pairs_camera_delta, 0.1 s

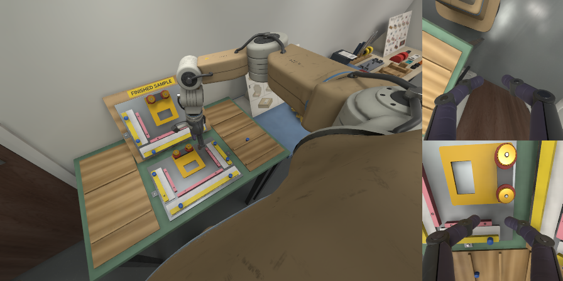R -60 7 688, -1 61 79, -45 -71 54, 36, tips 0 -27 146, 0 26 146. L -409 355 336, 0 61 79, -43 71 -56, 26, tips 0 21 146, 0 -21 147. Base. Head -43 52. Camera 635, 0 -61 -79

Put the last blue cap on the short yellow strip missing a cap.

R: position x=+45 y=-10 z=+9 rotation rx=+0.0 ry=-11.3 rz=-14.6 grip=-1 thumb thumb_x=+0 thumb_y=+0 thumb_z=+0 index index_x=+0 index_y=+0 index_z=+0 | L: position x=+0 y=+0 z=+0 rotation rx=+0.0 ry=+0.0 rz=+0.0 grip=-1 thumb thumb_x=+0 thumb_y=+0 thumb_z=+0 index index_x=+0 index_y=+0 index_z=+0 | base forward=+0 left=+0 turn_left=+0.0 | head pan=+0.2 tilt=+0.0
